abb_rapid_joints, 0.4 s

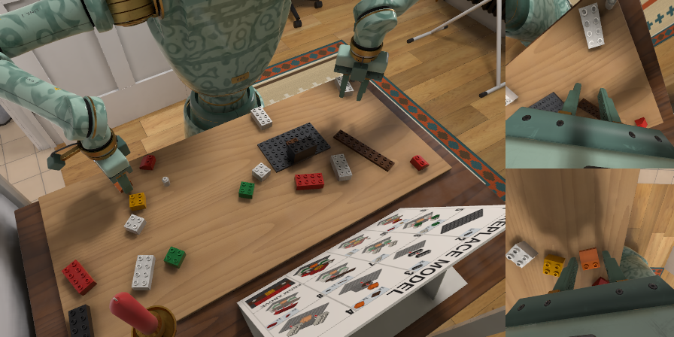R joints 125 95 -120 129 -129 102 79, 357 -430 814, -1 0 -100, -97 -25 1, 46. L joints 113 47 -101 125 123 -100 62, 427 165 869, 0 1 -100, 72 70 1, 32. Torso joints 199. Base. Camera 872 -371 1470, -50 28 -82, 49 87 0
T_ROB_R: MoveAbsJ [125.3,94.6,-120.4,128.8,-129.3,101.8,78.7], vmax, fine, tool0;
T_ROB_R: g_MoveTo 46.4;
T_ROB_L: MoveAbsJ [113.2,47.3,-100.8,125.1,122.9,-99.6,62.0], vmax, fine, tool0;
T_ROB_L: g_MoveTo 32.5;
Set_torso [199.2];
Set_base [0.0,0.0,0.0];

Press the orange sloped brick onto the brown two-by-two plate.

T_ROB_R: MoveAbsJ [125.2,94.7,-120.4,128.8,-129.3,101.6,78.8], vmax, fine, tool0;
T_ROB_R: g_MoveTo 6.4;
Set_base [0.0,0.1,0.0];
